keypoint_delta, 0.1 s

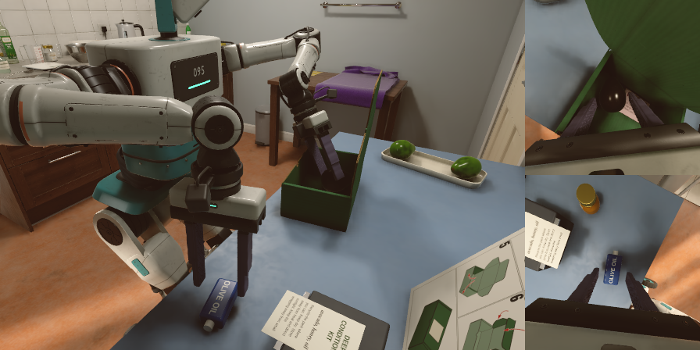R -63 384 348, -2 100 -9, -96 0 26, 63. L 188 389 723, 41 86 -31, 23 -42 -88, 76. Base. Camera 438, 0 48 88, 100 -1 0

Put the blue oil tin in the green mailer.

R498519493494500500504500501 L487451511501500499501500499 B500500500
